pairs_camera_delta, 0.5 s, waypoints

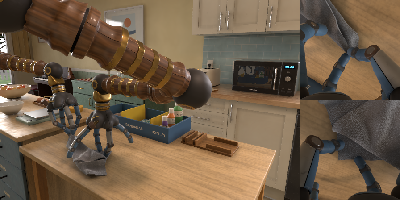R -200 212 921, -4 98 19, -59 -17 79, 40, tips 0 -30 179, 138 0 162, 0 29 179, -139 0 161. L -372 140 1003, 25 97 3, -83 23 -51, 1, tips 0 5 176, 75 0 179, -1 -15 178, -139 0 161. Base. Camera 437, 0 -97 -23

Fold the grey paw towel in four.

R: position x=+0 y=+6 z=+1 rotation rx=+0.3 ry=-0.5 rz=-0.1 thumb thumb_x=+0 thumb_y=+0 thumb_z=+0 index index_x=+1 index_y=+0 index_z=+0 middle middle_x=+0 middle_y=+0 middle_z=+0 ring ring_x=+0 ring_y=+0 ring_z=+0 | L: position x=+0 y=+0 z=+0 rotation rx=+0.1 ry=-0.3 rz=+0.0 grip=-1 thumb thumb_x=+0 thumb_y=-10 thumb_z=-7 index index_x=+0 index_y=+0 index_z=+0 middle middle_x=+1 middle_y=+13 middle_z=-7 ring ring_x=+0 ring_y=+0 ring_z=+0 | base forward=+0 left=+0 turn_left=+0.0
